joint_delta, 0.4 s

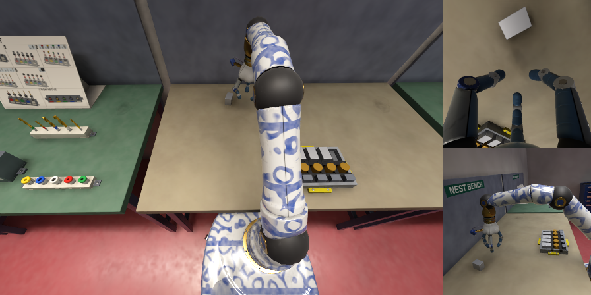R joints -13 37 -16 62 10 79 69, 627 40 953, 6 1 -100, 33 -95 1, 48, tips 0 -32 147, 28 16 147, -28 16 147. Torso joints 403. Base. Head 0 55. Camera 12 151 1417, 57 0 -82, 0 -100 0

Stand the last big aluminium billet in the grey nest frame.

R495673511209521593589501t500500500i500500500m500499500 B500500500 E499500
